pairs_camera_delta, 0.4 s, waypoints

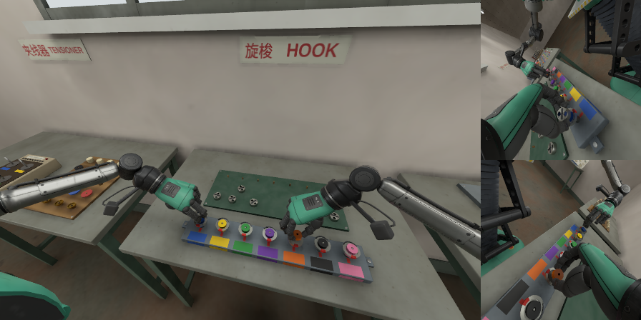R 156 200 454, 2 79 62, -100 2 1, 18, tips 15 29 124, 24 61 126, 6 63 125, -10 42 56, -22 42 51. L -136 167 504, 32 66 68, -87 -8 49, 23, tips 15 -27 124, 24 -64 126, 6 -66 125, -11 -43 56, -22 -42 51. Base. Camera 525, -2 -78 -62

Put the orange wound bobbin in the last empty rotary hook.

R: position x=-2 y=+9 z=+7 grip=-14 thumb thumb_x=+2 thumb_y=+14 thumb_z=-4 index index_x=-2 index_y=-8 index_z=-3 middle middle_x=+0 middle_y=-6 middle_z=-3 ring ring_x=+0 ring_y=-1 ring_z=+1 little little_x=+0 little_y=+0 little_z=+0 | L: position x=+6 y=+6 z=+8 rotation rx=-0.5 ry=-0.9 rz=+1.2 grip=-14 thumb thumb_x=+2 thumb_y=-13 thumb_z=-3 index index_x=-2 index_y=+7 index_z=-2 middle middle_x=+0 middle_y=+7 middle_z=-2 ring ring_x=+0 ring_y=+0 ring_z=+0 little little_x=+1 little_y=+1 little_z=+1 | base forward=+0 left=+0 turn_left=+0.0
